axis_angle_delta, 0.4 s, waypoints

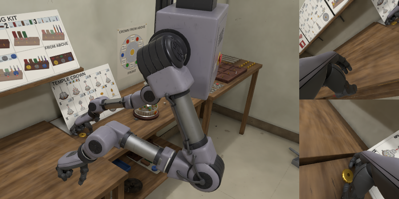R 568 -194 -2, 2 1 -100, 95 30 2, 29, tips 16 16 108, 24 77 110, 5 43 74, -11 40 66, -27 37 60. L 297 288 197, 6 6 -100, -100 5 -5, 40, tips 15 -19 124, 23 -75 125, 5 -74 125, -11 -40 66, -27 -38 59. Base. Camera -163 915 888, 28 -85 -45, -94 -33 5

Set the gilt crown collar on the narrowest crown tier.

right position: 0.0 0.0 -0.1; gripper: 2.0; thumb: 0.0 0.7 0.0; index: 0.0 -0.5 0.0; middle: 0.0 0.0 0.1; ring: 0.0 0.0 0.0; little: 0.0 0.0 0.1
left position: 0.0 0.0 0.0; gripper: 4.0; thumb: 0.0 0.0 0.0; ring: 0.0 0.0 0.0; little: 0.0 0.0 -0.1
